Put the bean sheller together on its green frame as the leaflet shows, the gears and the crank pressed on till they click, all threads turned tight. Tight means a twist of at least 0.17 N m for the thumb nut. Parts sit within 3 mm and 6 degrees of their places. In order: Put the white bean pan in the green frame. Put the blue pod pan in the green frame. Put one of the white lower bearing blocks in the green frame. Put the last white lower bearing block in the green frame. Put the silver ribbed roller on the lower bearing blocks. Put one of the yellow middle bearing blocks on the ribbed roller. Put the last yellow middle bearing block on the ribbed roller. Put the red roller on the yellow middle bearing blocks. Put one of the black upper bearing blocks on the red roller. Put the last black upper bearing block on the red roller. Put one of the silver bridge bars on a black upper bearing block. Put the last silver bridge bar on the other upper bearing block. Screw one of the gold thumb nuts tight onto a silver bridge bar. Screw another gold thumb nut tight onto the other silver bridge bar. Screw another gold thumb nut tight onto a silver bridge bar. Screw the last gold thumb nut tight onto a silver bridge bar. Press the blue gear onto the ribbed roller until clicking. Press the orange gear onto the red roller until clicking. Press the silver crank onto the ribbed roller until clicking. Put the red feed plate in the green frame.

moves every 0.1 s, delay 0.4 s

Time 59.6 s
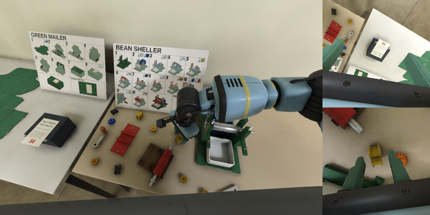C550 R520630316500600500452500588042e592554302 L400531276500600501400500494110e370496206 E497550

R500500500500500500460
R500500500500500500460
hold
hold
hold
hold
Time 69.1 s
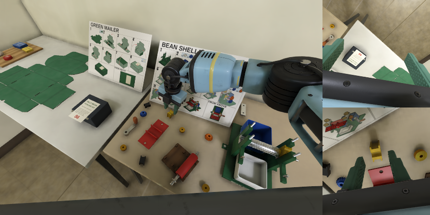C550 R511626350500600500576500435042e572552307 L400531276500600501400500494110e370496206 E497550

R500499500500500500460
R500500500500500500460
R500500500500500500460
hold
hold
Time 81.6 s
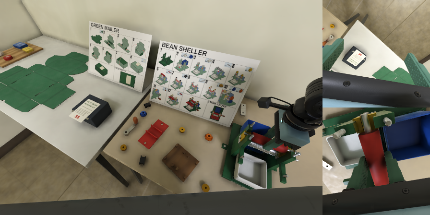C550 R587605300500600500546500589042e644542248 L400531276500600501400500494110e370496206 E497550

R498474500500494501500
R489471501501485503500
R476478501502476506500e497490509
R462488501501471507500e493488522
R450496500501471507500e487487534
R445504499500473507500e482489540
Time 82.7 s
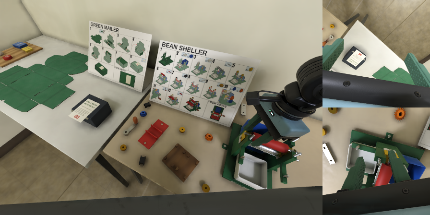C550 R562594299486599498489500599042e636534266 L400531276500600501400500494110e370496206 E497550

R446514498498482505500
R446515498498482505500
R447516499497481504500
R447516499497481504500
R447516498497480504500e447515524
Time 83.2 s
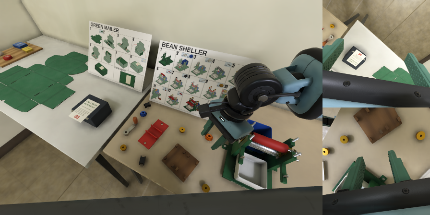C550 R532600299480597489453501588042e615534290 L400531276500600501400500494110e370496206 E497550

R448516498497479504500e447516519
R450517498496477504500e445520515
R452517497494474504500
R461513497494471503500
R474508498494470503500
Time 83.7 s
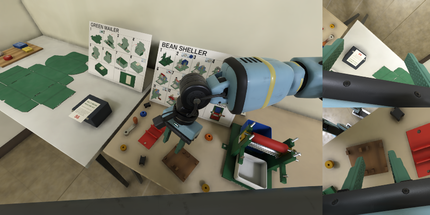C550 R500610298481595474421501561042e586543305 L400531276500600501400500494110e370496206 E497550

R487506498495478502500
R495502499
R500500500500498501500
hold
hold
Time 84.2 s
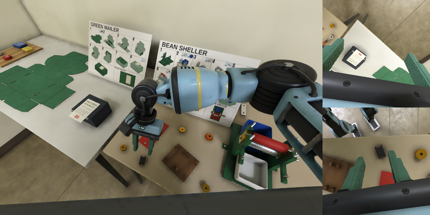C550 R482616296494590456401501516042e560553307 L400531276500600501400500494110e371496206 E497550

R500511501
R500522501
R500526500500499499500
R500525501
R501523500501500500500
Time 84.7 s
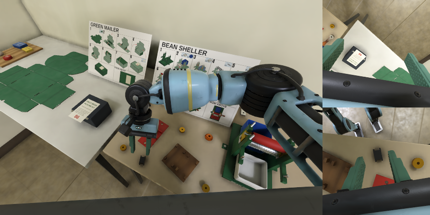C550 R482616296494590456401500514042e560554307 L400531276500600501400500494110e370496206 E497550

R501519500
R500511500
R499504500
hold
R500500500500500500460
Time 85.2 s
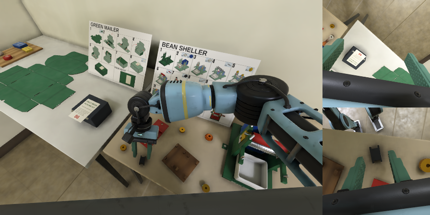C550 R482631297495590457401501514042e558561306 L400531276500600501400500494110e370496206 E497550

R501500500500500500460
R501500500500500500462
R500500500
hold
hold
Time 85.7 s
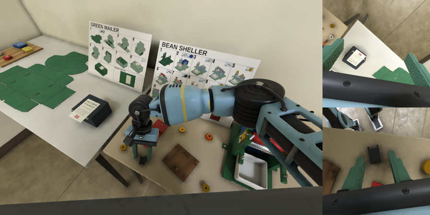C550 R482632297495590457401501514031e558562306 L400531276500600501400500494110e370496206 E497550

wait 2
R506485500
R513469500500501500500e516479505
R523463501e528474504
R532465499499501500500e536478502
R538467500499501500500e541480499
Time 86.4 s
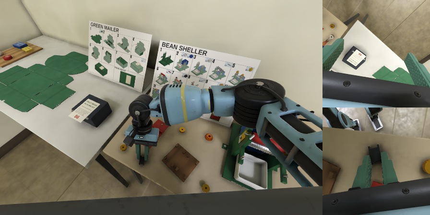C550 R483629296495590457401501513018e559561306 L400531276500600501400500494110e370496206 E497550

R540469499499501500500e542481496
R541470500500501500500
R542473499
R542474499
R543474499499501499500
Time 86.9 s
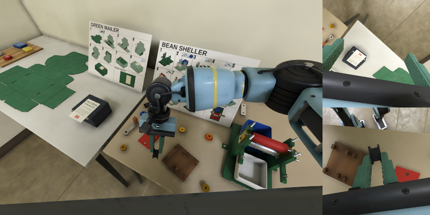C550 R503609296493590457401500516018e579549307 L400531276500600501400500494110e370496206 E497550

R544474500e540484482
R543476500500501500500e539485479
R538479499500502500500e534489479
R532483499
R518491500
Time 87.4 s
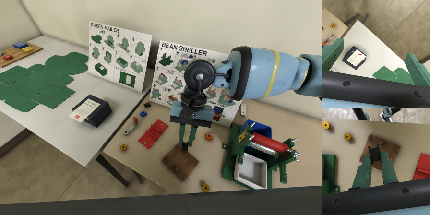C550 R524596296493590457402500518018e602540299 L400531276500600501400500494110e370496206 E497550

hold
hold
hold
R501500500
B501498497
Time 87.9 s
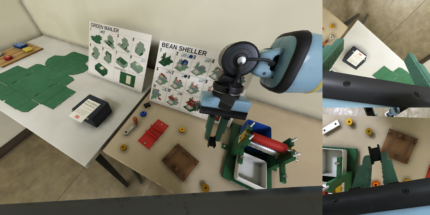C550 R537589296492590457402500519018e614537291 L400531276500600501400500494110e370496206 E497550

B503492487
B506484474
B508477462
B509472455
B510469451
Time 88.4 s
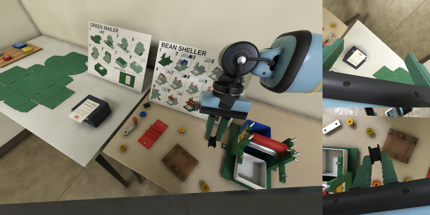C550 R538589296492590457402500519018e614537292 L400531276500600501400500495110e371496207 E497550

B511469450
B510472454
B508477462
B505484474
B502492488
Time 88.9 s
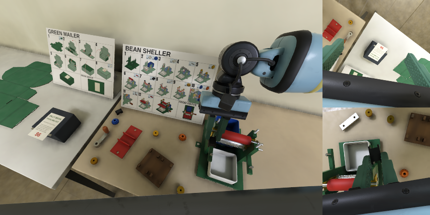C550 R537589296492590457402500519018e613537291 L400531276500600501400500494110e370496206 E497550

hold
hold
hold
hold
hold
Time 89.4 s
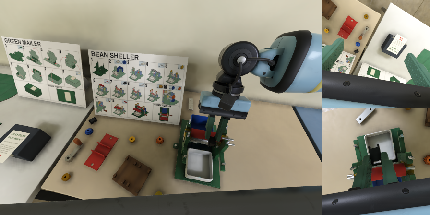C550 R537589296491590457402500519018e613537292 L400531276499600501400499494110e370496206 E497550

hold
hold
R510495505
R521490511
R529488515500501500500
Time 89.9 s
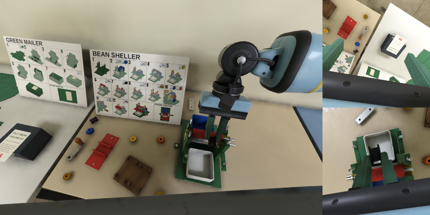C550 R537589296492590457402500519018e613537291 L400531276500600501400500494110e370496206 E497550

R532490516
R528499514
R519509510
R510518505
R503521501e500505500
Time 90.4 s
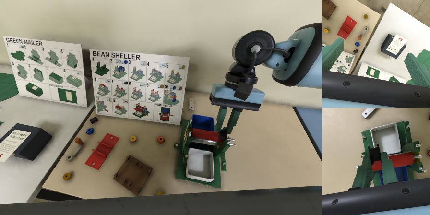C550 R548584302491590457402500520018e620536286 L400531276500600501400500494110e370496206 E497550

R501514500
R500504500
R500501500500501500500
hold
hold
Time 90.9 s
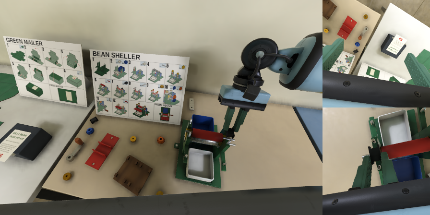C550 R554592305491590457402500520018e622539284 L400531276500600501400500494110e370496206 E497550

R499503500
R499507500
R499510500
R500511500
R500512500
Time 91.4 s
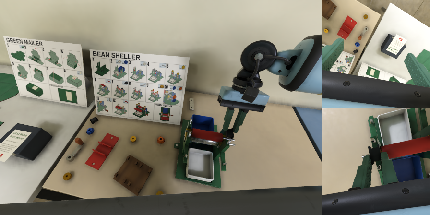C550 R554593305491590457402500521018e622540284 L400531276500600501400500494110e370496206 E497550

R500511500
R500507500
hold
hold
hold
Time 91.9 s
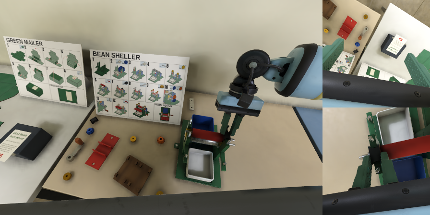C550 R554599305491590457402500521018e622542285 L400531276500600501400500494110e370496206 E497550

hold
L498501501500500499500
L495503501501499498500
L493505501501499498500
L491507502501499497500e495509496
L490509503502499496500e494511495
L489511504502499495500e492516496
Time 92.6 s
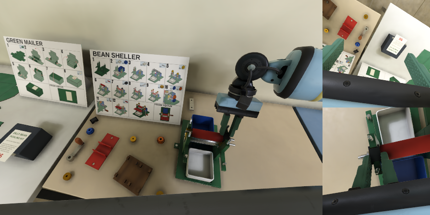C550 R554599305491590457402500521018e622543285 L399532276501600502400501494110e369497206 E497550

L487513504502499495500e491518497
L486515505502499494500e490521497
L487517507503499493500e489523498
L488521508502500493500
L489524510502501494500
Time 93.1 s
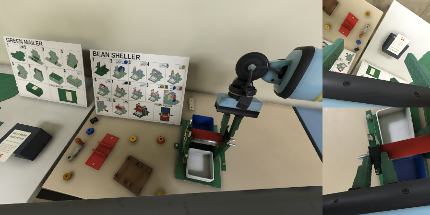C550 R554599305491590457402500521018e622542285 L393537278509599505401509492110e365505204 E497550

L491526512502501493500e490528505
L494528513502502493500e490530508
L497530515502504494500e490532511
L501531517502505494500e492529514
L505533519502505494500e494528517
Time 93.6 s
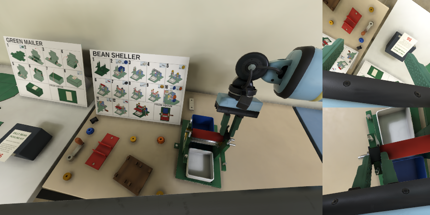C550 R554599305491590457402500521018e622542285 L386551283524597509403525493110e359519205 E497550

L509533520501506495500e495528521
L513532522501508496500e495527525
L517531523501509497500
L520530523502510499500
L523529523502511500500e502519531
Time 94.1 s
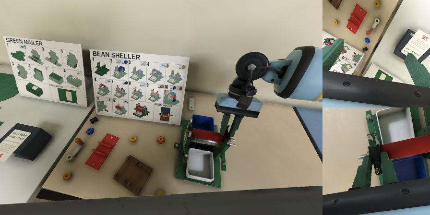C550 R554599305491590457402500521018e622542285 L388569293535593509406535504110e355535213 E497550

L525527523502512501500e504513533
L525524522502512502500e505508531
L525523520501513503500e507506533
L525521519502513504500e509502534
L524519518502513506500e509499531
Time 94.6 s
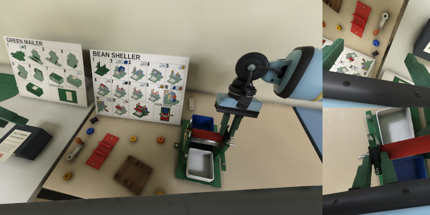C550 R554599305491590457402500521018e622543285 L399584305538592504409536522110e356547230 E497550

L522517516502512507500e510497530
L520514515503512507500e511495528
L517513514503512507500e512493527
L514511513503511508500e512490525
L511510512502510508500e512489523
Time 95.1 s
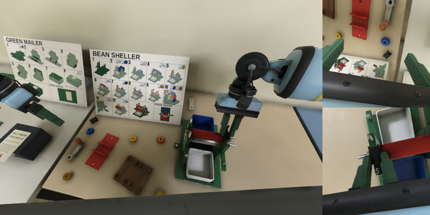C550 R554599305491590457402500521018e622542285 L412595315530595498415527545110e360547248 E497550

L509507510502509508500e511489519
L507506509503509508500e510489516
L505505509503508507500e510489515
L503504508502506506500e509492513
L501502506501505506500e507491509
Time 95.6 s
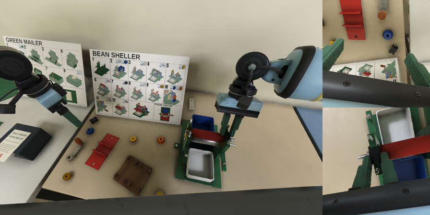C550 R554599305491590457402500521018e622542285 L419601322515599498423513562110e367542261 E497550

L500501505501505505500e506491507
L500501505501504504500e505494506
L501502502501502503500e503498504
L500500501
hold
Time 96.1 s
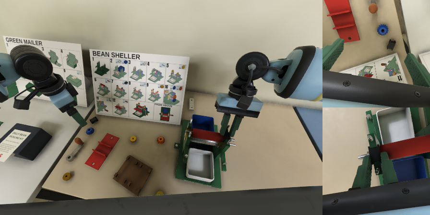C550 R554599305491590457402500521018e622542285 L421603326503600500431502572110e371537267 E497550

hold
hold
R500501500500500500510
hold
hold
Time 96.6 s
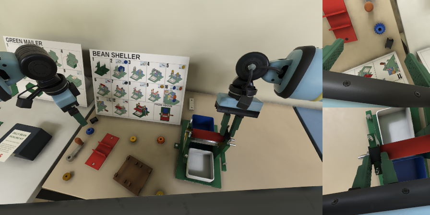C550 R554599304491590457402500521018e622542285 L421603327500600501432500573110e372536268 E497550

hold
R500497500 L500497501500500500495
R499483501501500500500 L500484505
R499470507503499500500e498483501 L499472510500500500475
R496467521507498499500 L498467515
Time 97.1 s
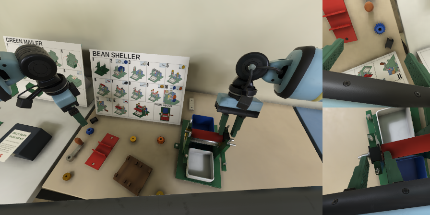C550 R554599304491590457402500521028e622542285 L421603327500600501432500573109e372536268 E497550

R493471535509498498505 L498469519500500500464
R490478545509499498500 L498476522e512486511
R489485550509499498503 L498485523500500500476e512490511
R489490553508498498500 L498499520
R488494553508498499503 L498514515
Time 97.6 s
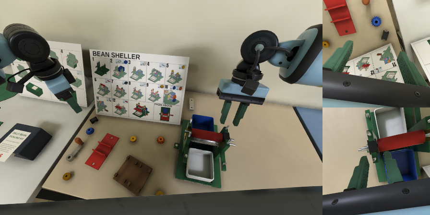C550 R551584316493594467402500518033e618535287 L420588334501600501432500573059e375532271 E497550

R488498553508499499500 L498531509
R489501554508499499504 L499543504
R488506554509498498500e461497517 L500549501
R489511552510498498500 L500548501
R491519546511498499500 L500543500e503516504
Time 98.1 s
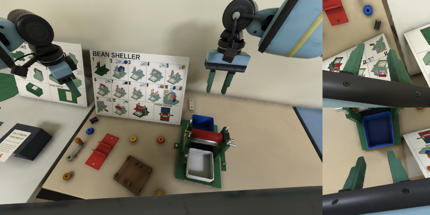C550 R546580341496598480401499516039e602532298 L419592342501600501432500573042e379532276 E497550

R493529536511498499500 L501535500e503511503
R497539520508499499500 L501519500
R500547506
R502558499
R505577496
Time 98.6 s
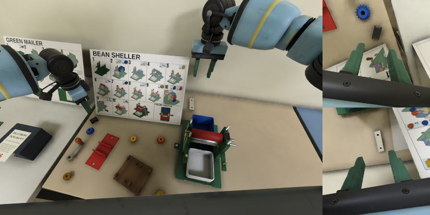C550 R540587367499600497401499513043e584534305 L419617342500600501432500573042e381542278 E497550

R496489507500500501500
hold
hold
R501509495
hold
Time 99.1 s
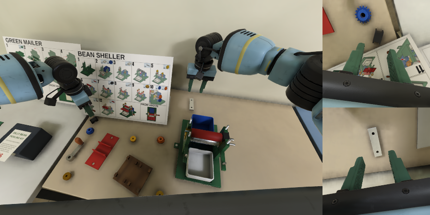C550 R538601369494600501401494513043e585542304 L419618341500600501432500573042e380542276 E497550

R501502500499501500500
R498501489493509503500
R496502481487517507500
R495504480484520509500
R495503481483521509500
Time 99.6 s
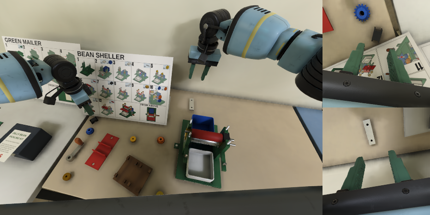C550 R538593370493600503401493513043e585538305 L419618342500600501432499573042e381543278 E497550

R494502481483521509500
R493501482484521509500
R492501485484521509500e509508496
R492500487483521509500
R491500489483521509500
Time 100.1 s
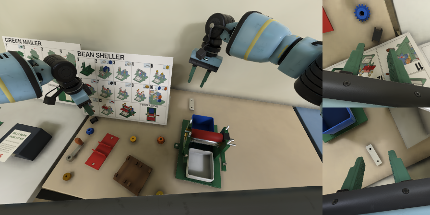C550 R535594360475595480415488551043e588543304 L419618342500600501432499573042e381543278 E497550

R490501491484521509500
R490499494484521509500
R489498497484521509500
R488498500484521509500
R487497503484521509500
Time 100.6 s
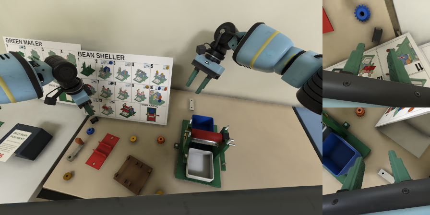C550 R530594354446578468447498585043e594549303 L419619343500600501432499573042e381543279 E497550

R486497507484521509500
R485496510484521509500
R485497511484521509500
R485496512484521509500
R485496513484521509500e506508495
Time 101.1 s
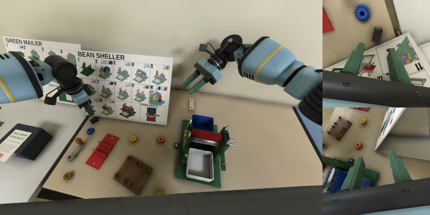C550 R524593355424559472479518596043e598556300 L419619343500600501432499573042e381543279 E497550

R486496513485520509500
R492498508491512506500
R498500502497504502500
hold
hold
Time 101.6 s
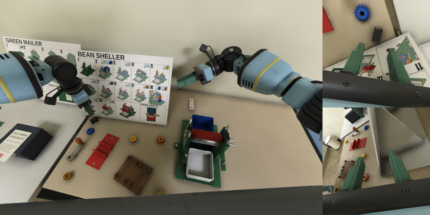C550 R515590361408539490510547588043e600562298 L419619343500600501432499573042e381543279 E497550

R492502499501500500496
R484504498501500500491
R481505497
R482506497500500500496
R482506497
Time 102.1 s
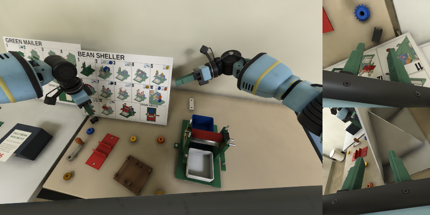C550 R514591362407537492512549586039e600563297 L419618343500600501432499573042e381543279 E497550

R484505498
R490503499
hold
hold
R501500500501500500470
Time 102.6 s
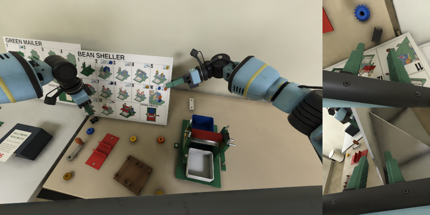C550 R504593360407537492512549586030e595565299 L419618343500600501432499573042e381543279 E497550

hold
hold
hold
R500500501500500500500
hold
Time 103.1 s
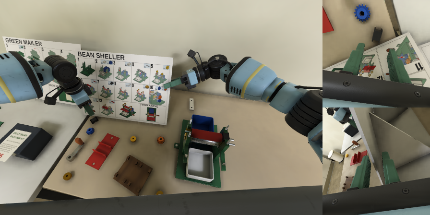C550 R503594360407537493512548587003e595565299 L419618343500600501432499573042e381543279 E497550

R500500500
hold
hold
R505500501
R511500502
R514500502
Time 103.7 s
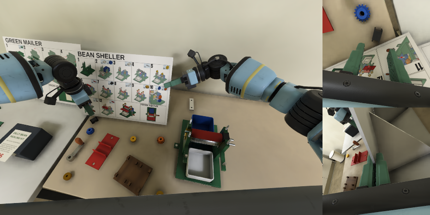C550 R503594360407536492512549586003e595565299 L419618343500600501432499573042e381543279 E497550

R513500502
R513500501
R514500502
R513499502
R512499502
R507499501
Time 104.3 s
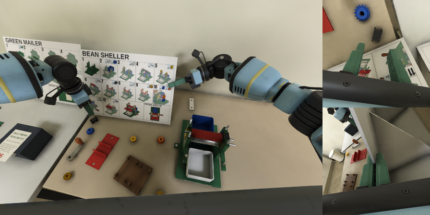C550 R509594361407537492512549586003e598565298 L419618343500600501432499573042e381543279 E497550

hold
hold
R500500500501500501531
hold
hold
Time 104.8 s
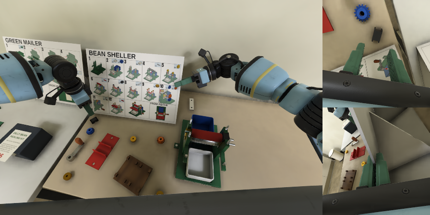C550 R514594361408537492512549586003e600565297 L419618343500600501432499573042e381543279 E497550

hold
R501499500 L500502500
R510496500 L498511499
R520492501 L497520498
R525493500502497499500 L497525498
